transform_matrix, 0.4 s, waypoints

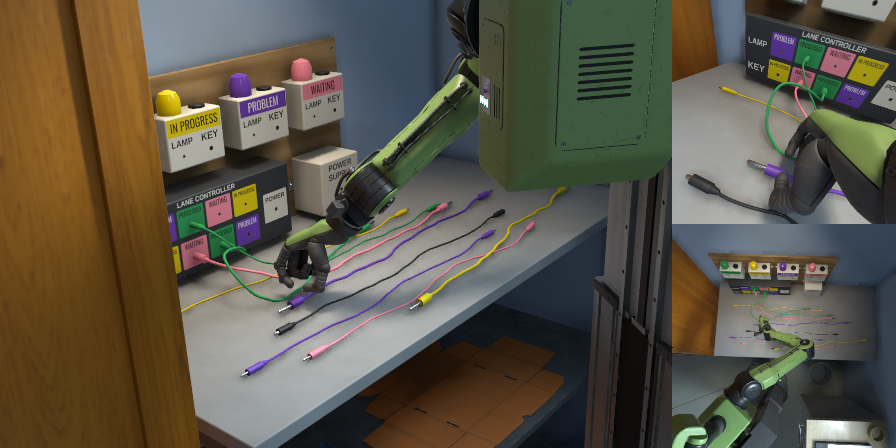R 335 -427 844, 25 25 -94, 69 -73 -1, 13, tips 17 27 106, 17 67 108, 6 44 74, -10 40 66. Base. Camera 395 850 1455, -10 -93 -36, -99 12 -6
matrix: 0.682 0.688 0.248 0.335 0.640 -0.726 0.253 -0.427 0.354 -0.014 -0.935 0.844; gripper: 0.013; thumb: 0.017 0.027 0.106; index: 0.017 0.067 0.108; middle: 0.006 0.044 0.074; ring: -0.010 0.040 0.066
base: 0.000 0.000 0.000

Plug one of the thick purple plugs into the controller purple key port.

matrix: 0.667 0.689 0.282 0.337 0.634 -0.725 0.270 -0.425 0.390 -0.002 -0.921 0.822; gripper: 0.014; middle: 0.006 0.043 0.074
